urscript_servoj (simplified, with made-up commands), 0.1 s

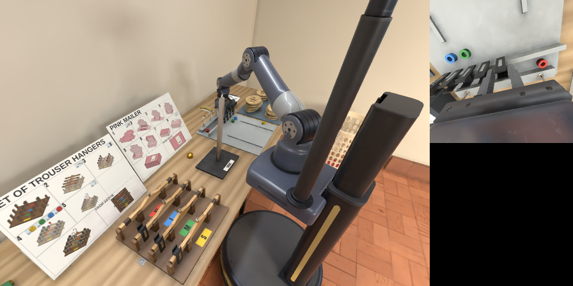R joints 19 70 52 0 57 -34, 631 -191 79, 1 0 -100, -27 96 0, 33. Torso joints 544. Base. Camera -173 708 776, 55 -58 -60, -71 -71 4
servoj([0.3244, 1.2270, 0.9160, 0.0050, 0.9909, -0.6008])
rq_move(178)
set_torso([0.544])
set_base([0.000, 0.000, 0.0000])

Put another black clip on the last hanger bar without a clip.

servoj([0.3235, 1.2221, 0.9267, 0.0039, 0.9776, -0.5993])
rq_move(255)
